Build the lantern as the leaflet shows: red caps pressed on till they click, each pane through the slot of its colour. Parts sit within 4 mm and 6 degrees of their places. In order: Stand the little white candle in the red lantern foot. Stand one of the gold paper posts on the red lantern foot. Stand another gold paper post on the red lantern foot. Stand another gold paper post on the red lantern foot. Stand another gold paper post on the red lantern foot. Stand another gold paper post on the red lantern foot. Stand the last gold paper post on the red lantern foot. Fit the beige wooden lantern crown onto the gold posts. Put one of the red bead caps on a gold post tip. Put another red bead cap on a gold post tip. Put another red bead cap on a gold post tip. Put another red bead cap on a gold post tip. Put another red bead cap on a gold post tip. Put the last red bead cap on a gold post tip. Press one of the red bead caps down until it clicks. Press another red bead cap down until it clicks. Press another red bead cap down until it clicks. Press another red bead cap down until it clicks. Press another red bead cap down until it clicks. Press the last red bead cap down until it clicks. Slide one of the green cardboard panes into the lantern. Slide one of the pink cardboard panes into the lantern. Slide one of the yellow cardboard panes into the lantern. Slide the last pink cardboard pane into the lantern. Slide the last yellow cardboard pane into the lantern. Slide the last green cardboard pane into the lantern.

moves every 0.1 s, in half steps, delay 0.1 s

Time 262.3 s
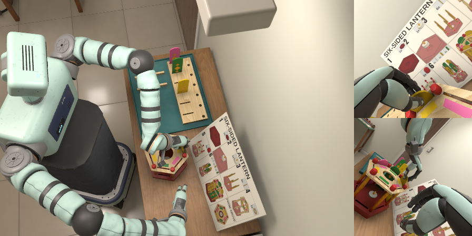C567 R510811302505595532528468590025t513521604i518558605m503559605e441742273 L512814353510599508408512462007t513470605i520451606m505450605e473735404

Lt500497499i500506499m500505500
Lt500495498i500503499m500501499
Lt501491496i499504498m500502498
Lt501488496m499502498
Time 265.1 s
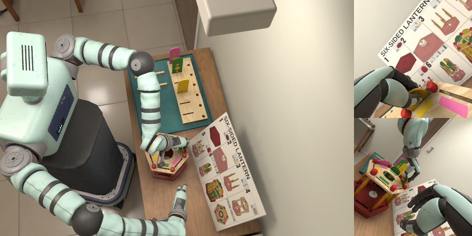C567 R510811302505595532528468590025t513521604i518558605m503559605e441742273 L512818352511599507408513464000t513466605i519454606m505453605e474737403

hold
Lt500494498i500504499m500503499
Lt500498499i500501499m500501499
Lt500501500i500499500m500499500
Lt500501500
Lt500502500i499498500m500498500
Lt500502500i500497500m500497500
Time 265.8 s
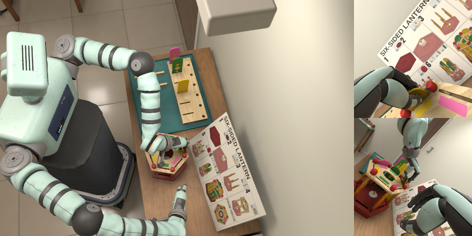C567 R510811302505595532528468590025t513521604i518558605m503559605e441742273 L512818352511599507408513464003t512468605i520452606m505452605e474737403

Lt500506500i500495500m500495500
Lt500505500i500497500m500497500
Li500498500m500499500
hold
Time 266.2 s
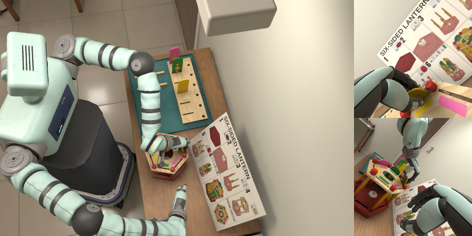C567 R510811302505595532528468590025t513521604i518558605m503559605e441742273 L512818352511599507408513464012t512472605i519448606m505448605e474737403

L499494503
L498484501501502497500
L496474500
L497478502501502497500
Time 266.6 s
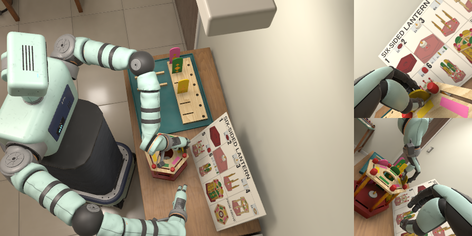C567 R510811302505595532528468590025t513521604i518558605m503559605e441742273 L512816352512599507408514464013t512473605i520448606m505448605e474737403

L497490502
hold
Lt500496500i500504500m500502500
Lt500494500i500506500m500505500
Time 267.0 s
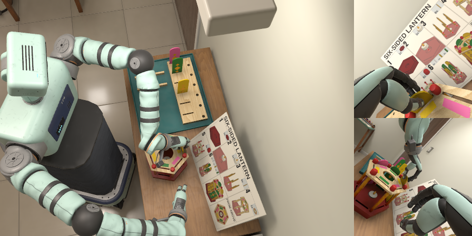C567 R510811302505595532528468590025t513521604i518558605m503559605e441742273 L512814352513599507407515465013t512473605i520448606m505448605e473735404

Lt500494500i500506500
Lt500494500i500507500m500505500
Lt500494499i500506499m500505500
Lt500499499i500502499m500503500
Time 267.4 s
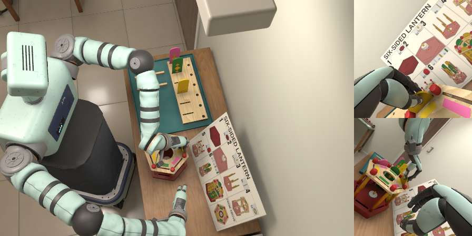C567 R510811302505595532528468590025t513521604i518558605m503559605e441742273 L512814352513599507407515465002t512468605i520454606m505453605e473735404

Lt501494498i499504499m500501499
Lt501489496i499505498m500502498
hold
Li499506498m500504498
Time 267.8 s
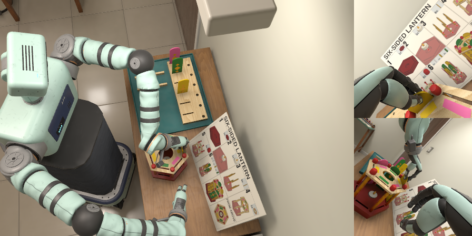C567 R510811302505595532528468590025t513521604i518558605m503559605e441742273 L512814352513599507407515465000t512467605i520455606m505454605e473735404

hold
hold
hold
hold
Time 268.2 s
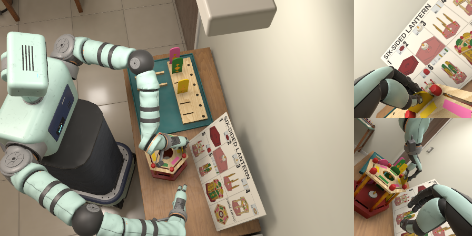C567 R510811302505595532528468590025t513521604i518558605m503559605e441742273 L512814352513599507407515465000t512467605i521455606m506454605e473735404

L499492503
L499488503
hold
hold
L497496502
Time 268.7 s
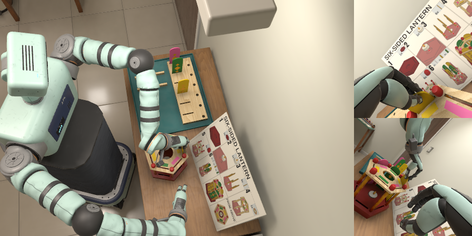C567 R510811302505595532528468590025t513521604i518558605m503559605e441742273 L512813352513599507407515465000t512467605i521455606m506454605e473734404

hold
hold
hold
L501498502501496502500t502490497i498506497
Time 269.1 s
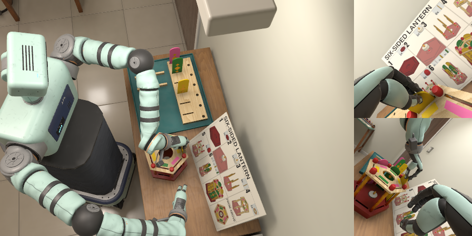C567 R510811302505595532528468590025t513521604i518558605m503559605e441742273 L512813352513599507407515465000t512467605i521455606m506454605e473734404

L502500503501494502500
L501504502501496502500
L498508501
L497514502
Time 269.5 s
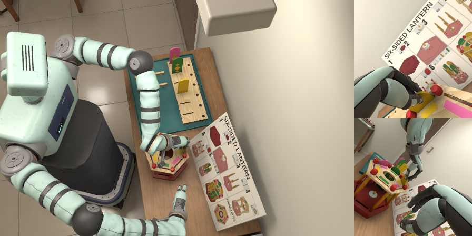C567 R510811302505595532528468590025t513521604i518558605m503559605e441742273 L512814352512599509408514462000t513467605i521455606m506454605e473735403

L498520504
L499520506
hold
hold
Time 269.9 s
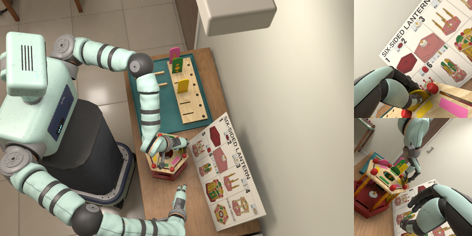C567 R510811302505595532528468590025t513521604i518558605m503559605e441742273 L512817352512599509408514462000t513467605i521455606m506454605e473737402

hold
hold
Lt502493498i499505499m500503499
Lt501498500i500502500m500501500
Lt500501500i500499500m500499500
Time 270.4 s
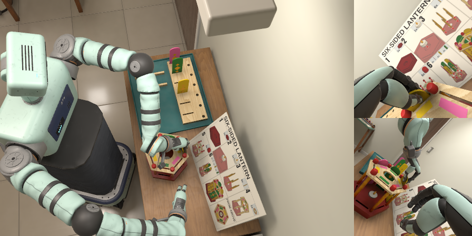C567 R510811302505595532528468590025t513521604i518558605m503559605e441742273 L512817352512599509408514462000t513467605i521455606m506454605e473737402

Lt500501500m500499500
Lt500502500i500498500m500498500
Lt500502500i500497500m500497500
Lt500505500i500494500m500495500
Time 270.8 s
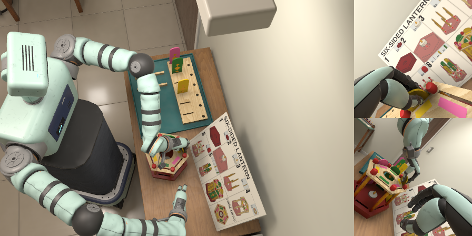C567 R510811302505595532528468590025t513521604i518558605m503559605e441742273 L512818352511599509408514462004t513469605i521453606m506452605e474738402

Lt500504499i499495499m500497500
hold
hold
L498496501
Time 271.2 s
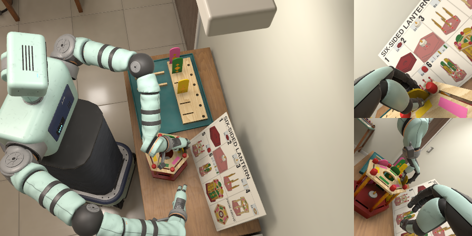C567 R510811302505595532528468590025t513521604i518558605m503559605e441742273 L512818352512599509408514462012t513473604i520449605m506449605e473738402

L496484500501500497500
L496474500501500494500
L496480500
hold
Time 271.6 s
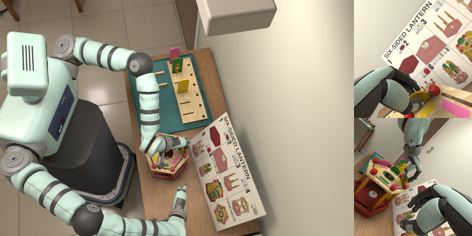C567 R510811302505595532528468590025t513521604i518558605m503559605e441742273 L512815352514599509409516463013t513473604i520448605m506449605e473736402

hold
Lt500498500i500502500m500503500
Lt500496500i500504500m500505500
Lt500496500m500505500
Lt500496500i500504500m500506500
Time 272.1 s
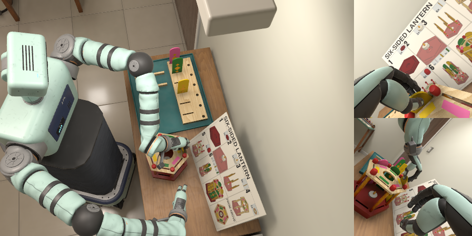C567 R510811302505595532528468590025t513521604i518558605m503559605e441742273 L512814352514599509409516462008t513471604i520451605m506452605e473735401

Lt500496500i500504500m500506500
Lt500496500i500504500m500502499
Lt500501500i500505500m499500499
Lt500497499i499500500m499504499
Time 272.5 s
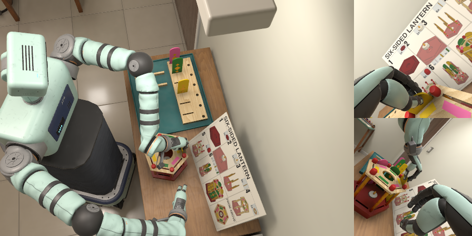C567 R510811302505595532528468590025t513521604i518558605m503559605e441742273 L512814352514599509409516463002t513469605i520455605m506455606e473735401

Lt501493498i499501499m499506498
Lt501490497i499502499m500507498
Lm500505497
Lm499506497
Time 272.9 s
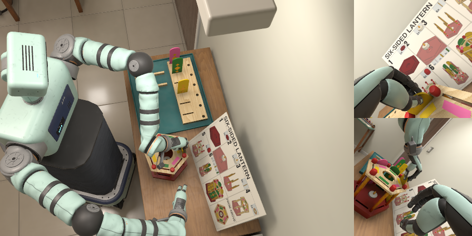C567 R510811302505595532528468590025t513521604i518558605m503559605e441742273 L512814352514599509409516462000t513468604i520455605m506456606e473735401

Li499503498
hold
hold
hold
L499492503
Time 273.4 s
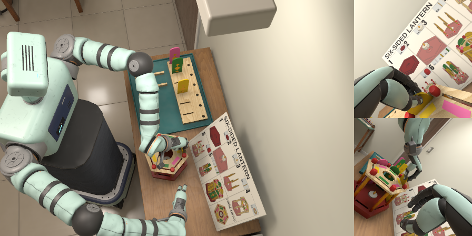C567 R510811302505595532528468590025t513521604i518558605m503559605e441742273 L512814352514599509409516463000t513468604i519455605m505456606e473735401

L499488503
L497490502
hold
hold
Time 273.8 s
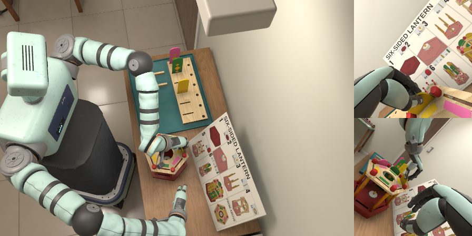C567 R510811302505595532528468590025t513521604i518558605m503559605e441742273 L512813352514599509409516463000t513468604i519455605m505456606e473734402

L499496503
hold
L502498503499502503500
L502500503499504506500t500492497
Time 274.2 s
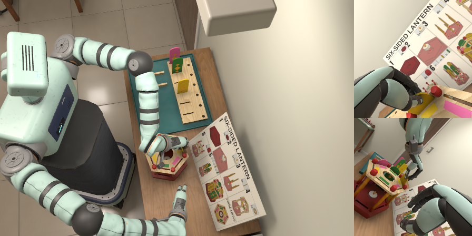C567 R510811302505595532528468590025t513521604i518558605m503559605e441742273 L512813351514599509409516463000t513468604i519455605m505456606e473734402

L504500502498504508500
L505498504498504508500
L502498503
hold
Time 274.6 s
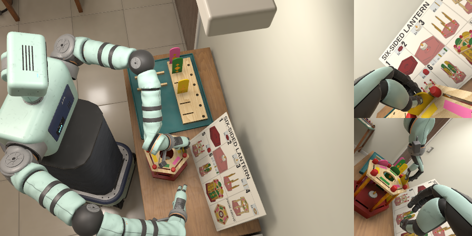C567 R510811302505595532528468590025t513521604i518558605m503559605e441742273 L513814352508599508407511465000t512468604i519455605m505456606e474736404

hold
hold
L496498500500504500500
L496500500502508499500
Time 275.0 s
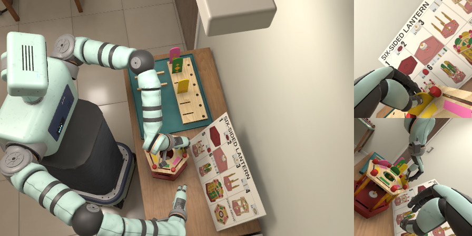C567 R510811302505595532528468590025t513521604i518558605m503559605e441742273 L513814351508599508407511466000t512468604i519455605m505456606e474736404

L497502502
L497506502
L497514502t499492498i500502500
L498522504
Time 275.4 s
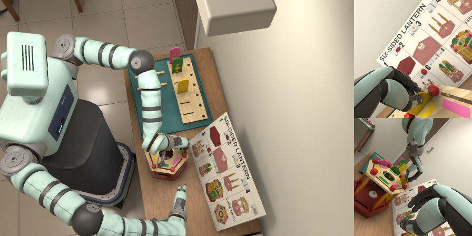C567 R510811302505595532528468590025t513521604i518558605m503559605e441742273 L513815351509599509406511469000t512468604i519455605m505457606e474736404

L499518503
hold
hold
hold
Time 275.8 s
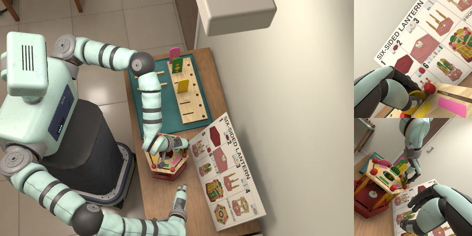C567 R510811302505595532528468590025t513521604i518558605m503559605e441742273 L513818351509599509406511469000t511468604i520455605m505457606e474738404

hold
hold
L499496503
L498492501501500502500
L498494501504500502500
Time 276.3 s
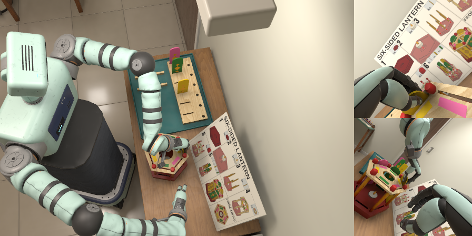C567 R510811302505595532528468590025t513521604i518558605m503559605e441742273 L513818351509599509406511469000t511468605i520455605m505457606e474738404

L500496500506500506500t502491497i499503498m500505498
L498496501505500504500
hold
hold
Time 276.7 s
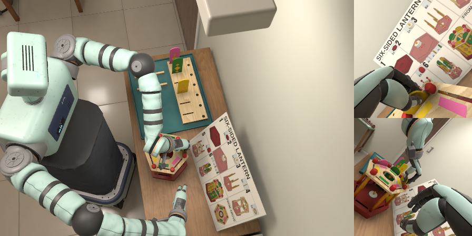C567 R510811302505595532528468590025t513521604i518558605m503559605e441742273 L513817351506599512405510469000t512468604i519455605m505456606e474739403

L499498503
L499500503t501494498i500503499m500504498
Lt500498500i500501500m500501500
Lt500501500i500499500m500499500
Lt500501500i500498500
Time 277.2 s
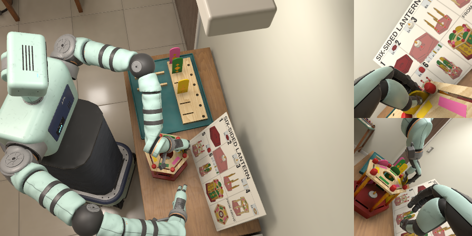C567 R510811302505595532528468590025t513521604i518558605m503559605e441742273 L513818351506599512405510469002t512469605i520454605m506456607e474739403

Lt500502500i500498500m500498500
Lt500502500i500497500m500497500
Lt500504499i500496500m500494499
Lt501502500i500497500m500494499
hold
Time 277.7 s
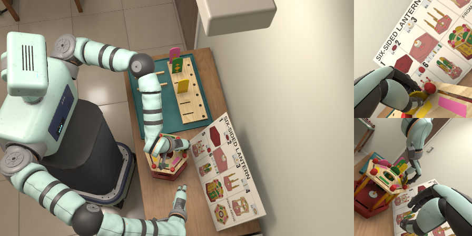C567 R510811302505595532528468590025t513521604i518558605m503559605e441742273 L513818351506599512405510469008t511471605i520451605m506452606e474739403

hold
hold
L495490510489498502500
L492484517482496505500t500496500i500501501m500503500
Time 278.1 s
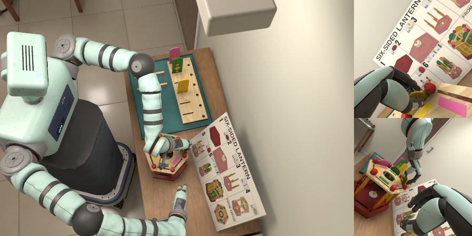C567 R510811302505595532528468590025t513521604i518558605m503559605e441742273 L513818351506599512405510469012t512473605i520449605m506448605e474739403

L491482520477496505500t500494500i500504501m500506500
L491484520477496505500t500494500
L494488513486496504500t500494500i500507500m500506500
L497494507t500495499i500507499m500506499
